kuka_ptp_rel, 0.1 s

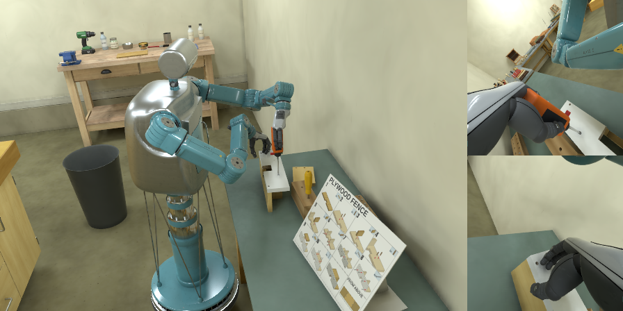R joints 59 -1 -77 103 25 -84 49, 378 145 132, 1 2 -100, 75 66 2, 40, tips 15 19 124, 21 74 125, 4 75 125. L joints 77 11 -53 83 85 -85 -31, 476 -33 273, 0 -2 -100, 7 100 -2, 33, tips 27 -22 124, 20 -72 125, 4 -67 124. Torso joints 331. Base. Camera 545 -1569 1055, -15 87 -47, 99 13 -8

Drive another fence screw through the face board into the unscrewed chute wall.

R: GRIP(40.9)
L: PTP_REL {A1 -0.13, A2 -0.01, A3 -0.06, A4 -0.02, A5 -0.09, A6 0.10, A7 -0.08}
L: GRIP(17.5)
